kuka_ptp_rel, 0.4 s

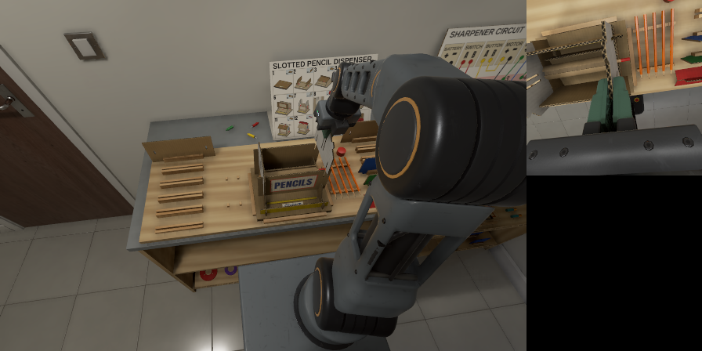R joints 14 5 117 5 43 -16, 467 -89 278, 26 -1 -96, -1 -100 1, 4. Torso joints 586. Base. Head -8 55. Camera 11 156 753, 57 -8 -82, -14 -99 0

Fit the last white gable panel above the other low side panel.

PTP_REL {A1 0.23, A2 0.36, A3 0.35, A4 0.87, A5 -0.62, A6 -0.79}
GRIP(0.0)
